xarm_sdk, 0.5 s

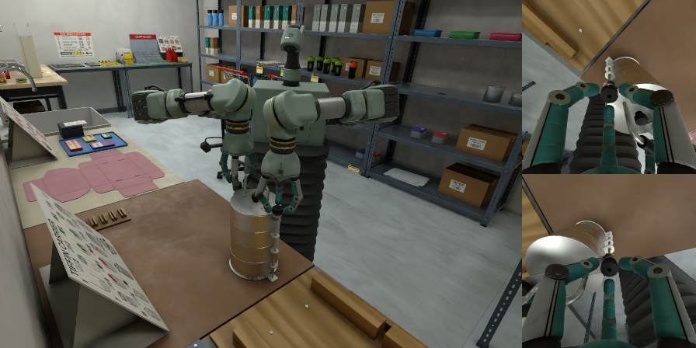R 427 -136 1095, 0 0 -100, -100 -1 0, 34, tips 0 -25 147, 22 12 147, -21 13 147. L 543 -14 1095, -1 0 -100, 50 -86 0, 34, tips 0 25 146, 22 -12 147, -22 -13 146. Base. Camera 1208 -12 1499, -90 -7 -43, -9 100 4
right.set_servo_cartesian([426.9, -136.2, 1094.8, 180.0, 0.1, -89.7])
right.set_gripper_position(203)
right.move_thumb(0.0, -24.9, 146.8)
right.move_index(21.8, 12.1, 146.7)
right.move_middle(-21.5, 12.8, 147.0)
left.set_servo_cartesian([543.0, -14.4, 1094.6, -179.8, 0.4, 30.2])
left.set_gripper_position(203)
left.move_thumb(0.0, 24.9, 146.4)
left.move_index(21.6, -12.3, 146.5)
left.move_middle(-21.7, -12.8, 146.4)
base.move(0.0, 0.0, 0.0)

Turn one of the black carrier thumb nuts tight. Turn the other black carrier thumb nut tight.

right.set_servo_cartesian([426.7, -136.7, 1086.2, 179.9, 0.1, -73.2])
right.move_thumb(0.0, -25.0, 146.8)
right.move_index(22.0, 12.1, 146.6)
right.move_middle(-21.5, 12.9, 147.0)
left.set_servo_cartesian([543.3, -14.4, 1086.2, -179.8, 0.0, 47.1])
left.move_thumb(0.0, 25.0, 146.4)
left.move_index(21.3, -12.5, 146.5)
left.move_middle(-21.8, -12.8, 146.3)
base.move(-0.1, -0.1, 0.0)
